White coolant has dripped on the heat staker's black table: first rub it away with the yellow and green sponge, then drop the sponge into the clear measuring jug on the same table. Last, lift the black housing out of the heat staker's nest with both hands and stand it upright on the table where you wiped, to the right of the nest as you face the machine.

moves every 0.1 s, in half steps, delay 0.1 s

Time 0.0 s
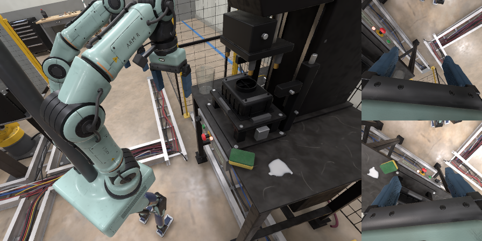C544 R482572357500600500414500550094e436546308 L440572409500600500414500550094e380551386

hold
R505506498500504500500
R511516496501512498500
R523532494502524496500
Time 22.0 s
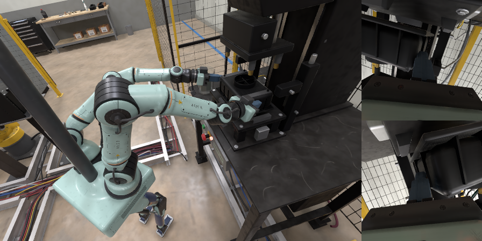C544 R559608372576536555446487583000e453549319 L535607426598520497502506600000e404589417

R513498415 L529500341498508499500
R519498411 L537500340
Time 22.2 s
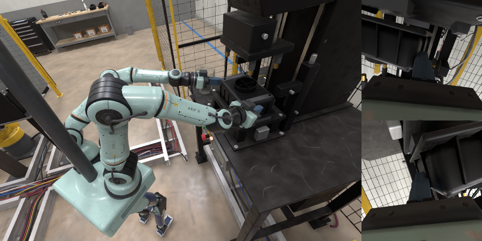C544 R559608364576536555446487583000e451549318 L535607418598520497502506600000e403587416

R519496411503488499500 L537500340
R518496413 L537498340
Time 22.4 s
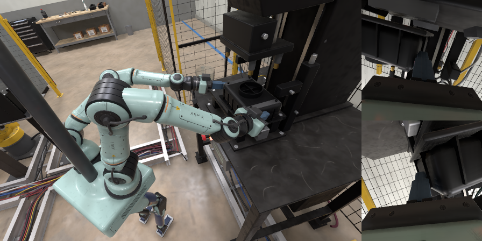C544 R561608355575536555446487583000e452549317 L537607408598519498501506600000e406585412

R523496413503486499500 L536500337497508501500
R523498413 L536500337
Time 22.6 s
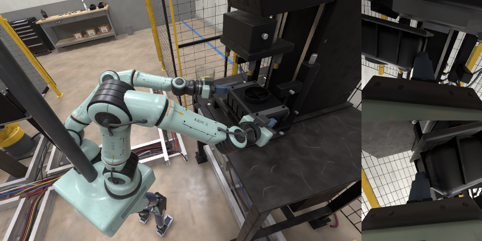C544 R563608345575536555445487583000e454550316 L540607399598519498501506600000e409584407

R523498413 L537500338
R521498412 L537500340e543506399
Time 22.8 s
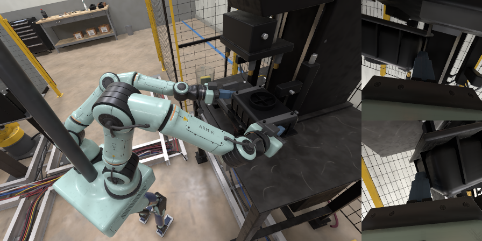C544 R566608336575536556445487582000e457551315 L542607389598519499500506600000e412583400

R523498413504488500500 L535500339e541512395
R523498413 L533500338498508499500e539516390
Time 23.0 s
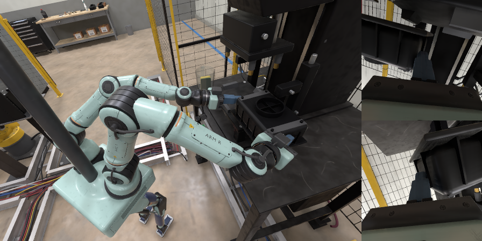C544 R569608326575536556445487582000e461553314 L545607380598520499500506600000e415582392

R525498414504486500500 L533502338e535522379
R523502418 L533506342e533532378
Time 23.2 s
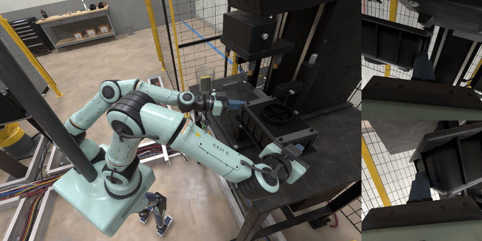C544 R571608317574536556444487582000e465556312 L548607370598520499499506600000e418583385

R518528440 L527528364e531544406
R512556466 L521556390498510499500e530552443
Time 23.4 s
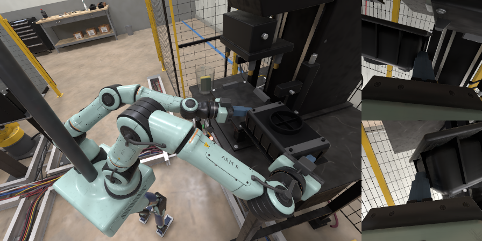C544 R574608307574536557444487582000e470559309 L550608361598520500498506600000e420584375

R505582498 L514582422e529558481
R500596518 L510598443498510499500e529562505
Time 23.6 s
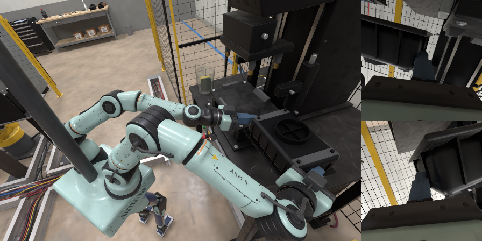C544 R575611301574536557443487581000e474563306 L552611354598520500498506600000e422588370

R498606532 L506606456e528566516
R496608536e537544480 L504608460e526570515
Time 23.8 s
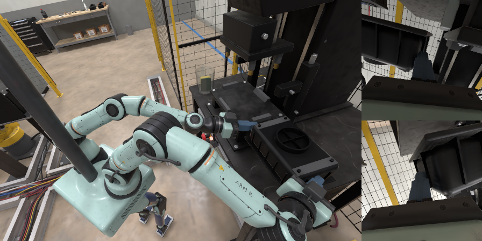C544 R576619299574536557443488582000e477566305 L552618352598520501498506600000e424592371

R495610538 L503610462e523574511
R493606537 L503606462e522576506
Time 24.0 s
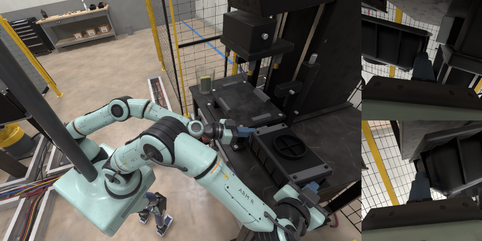C544 R576627299574536557444488582000e480569303 L553627352598520501498506600000e426596373

R493586537 L503588462e517564502
R494562539 L502564463e513550497
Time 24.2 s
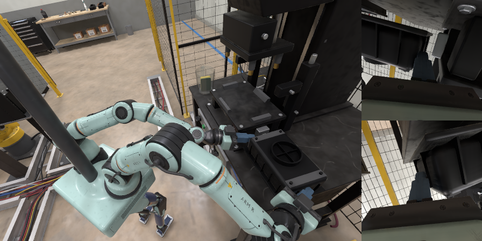C544 R576636299574536557444488582000e483573302 L553636352598520501498506600000e427602375

R492538539 L502540463e510534494
R492526539 L501528462e506526492
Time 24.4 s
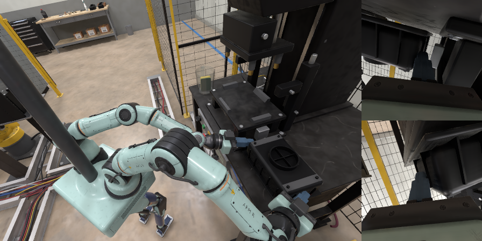C544 R577642299574536557444488582000e485576301 L553642352598520501498506600000e428606375

Le505518489
hold
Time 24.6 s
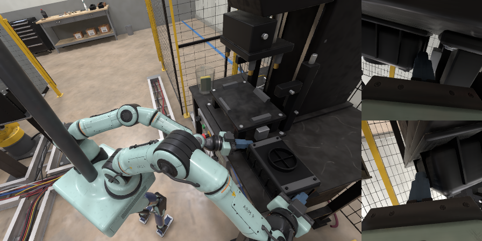C544 R576645299574536556444488582000e485577300 L553644352598520501498506600000e429607376

hold
hold
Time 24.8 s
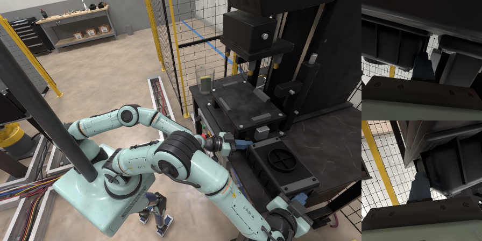C544 R576645299574536556444488582000e486577300 L553645352598519501498506600000e429608376

R499502524 L500502473
R504502511 L495502484
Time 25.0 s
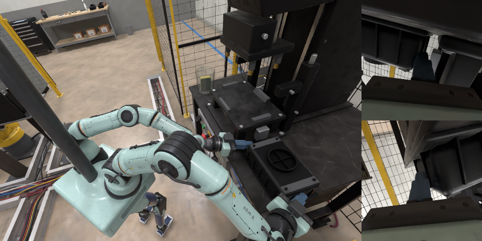C544 R576645299574536556444488582000e486577300 L553645352598519501498506600000e429608376

R507502499 L492502494
R508500488 L489500504
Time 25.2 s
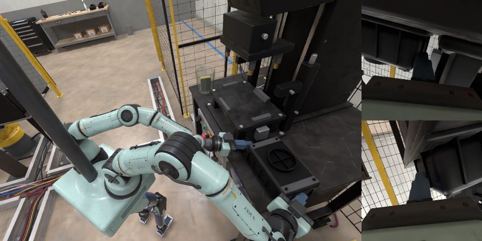C544 R577645299574536558443487581000e486578300 L552645352598519500499506600000e429607377

R501496485 L485498508
R491492482 L479492510
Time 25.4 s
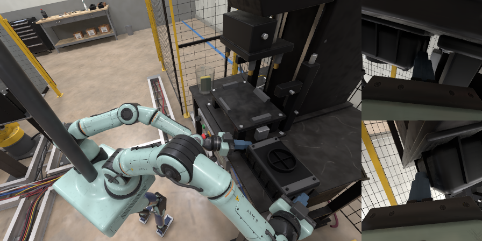C544 R577645299572535560441486579000e487580299 L551645352598519498501506600000e428607378

R479484479 L469482509
R468476475 L455472505
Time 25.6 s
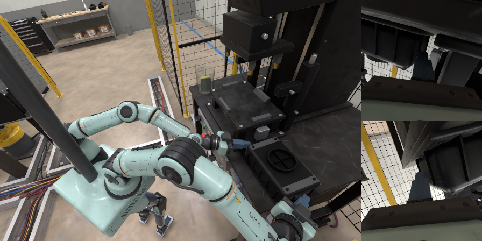C544 R577645297571535561440486579000e487580298 L550645353598520496502507600000e428605381

R453466468 L437462505
R443458461 L424452505
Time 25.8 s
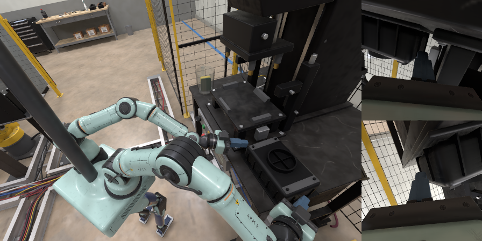C544 R575643295571535561440486578000e486579298 L547643353598520496503507600000e426602383

R438450458 L414446507e452418548
R437446456500498500540 L411442509500500500540e447418545
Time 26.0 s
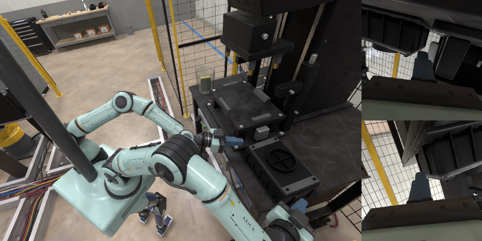C544 R571640293571535561440486578000e484576297 L541639353598519496503507600000e423596387

R438442454500498500540 L412436512500500500540e442418541
R442436454500500500540 L412432515500500500540e436416535
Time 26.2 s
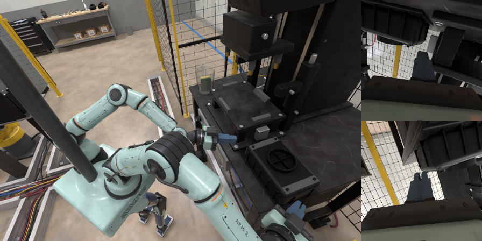C544 R566636289571535561440486578018e481573297 L534635354598519496503507600012e419589391

R450438457500500500538 L420434517500500500537e435424528
R457442461502500501536 L431440517500500500540e440434522
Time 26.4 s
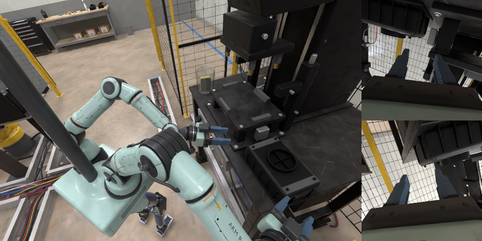C544 R561631285571535561439486578058e478570297 L527629355598519496503507600052e414582394

R469454469 L446450514500498500517e450450516
R477464475 L462462510
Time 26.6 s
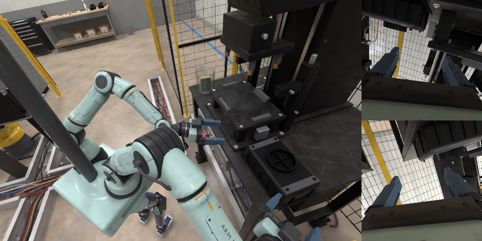C544 R557626282571535561440486578094e476568297 L520624357598519496503507600092e409576396

R487478485 L477478506
hold
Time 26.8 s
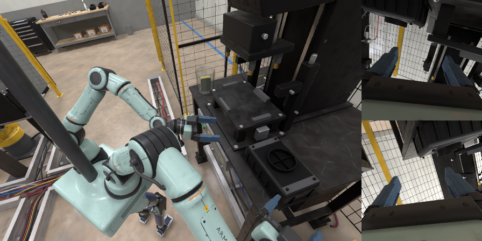C544 R555623279571535561440485578094e474567297 L517621357598519496502507600094e405573397

R498496499 L497496501
hold
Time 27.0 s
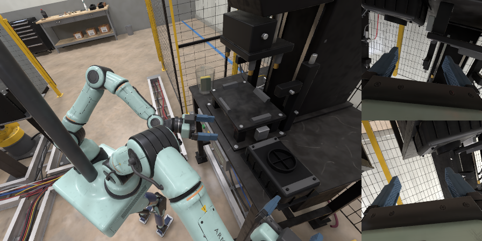C544 R554621279571535561439485578094e474567297 L515619358598519497502507600094e404572397

hold
hold
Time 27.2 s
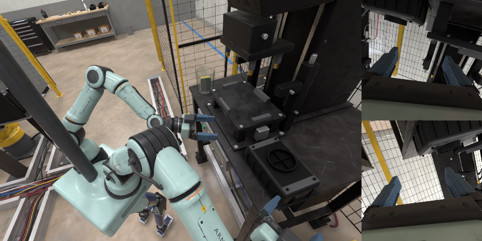C544 R554621278571535561439485578094e474567297 L515619358598519497502507600094e404571397

hold
hold
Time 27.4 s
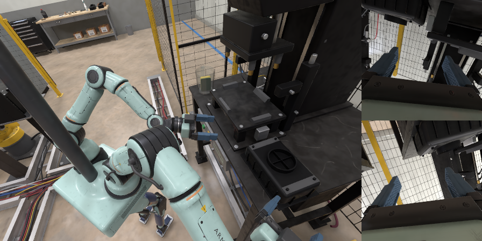C544 R554621279571535561439485578094e474567297 L515619358598519497502507600094e404571397

hold
hold
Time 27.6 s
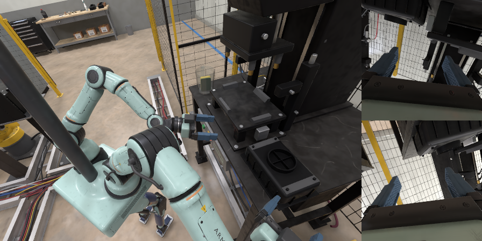C544 R554621279571535561439485578094e474567297 L515619358598519497502507600094e404571397

hold
hold
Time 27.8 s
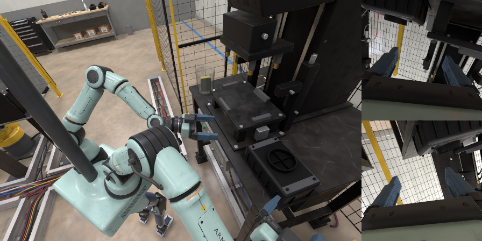C544 R554621279571535561439485578094e474567297 L515619358598519497502507600094e404571397

hold
hold
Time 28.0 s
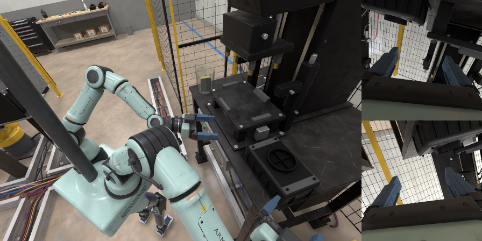C544 R554621279571535561439485578094e474567297 L515619358598519497502507600094e404571397

hold
hold
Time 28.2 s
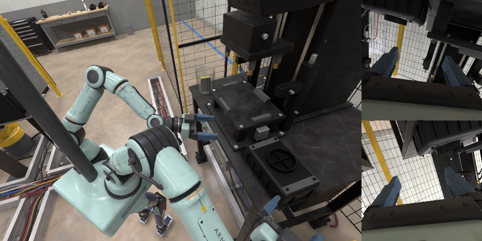C544 R554621279571535561439485578094e474567297 L515619358598519497502507600094e404571397

hold
hold
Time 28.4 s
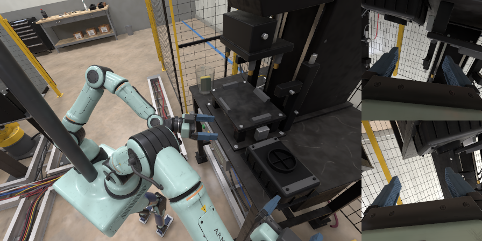C544 R554621279571535561439485578094e474567297 L515619358598519497502507600094e404571397

hold
hold
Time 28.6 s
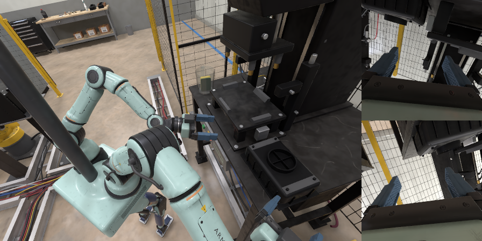C544 R554621279571535561439485578094e474567297 L515619358598519497502507600094e404571397

done
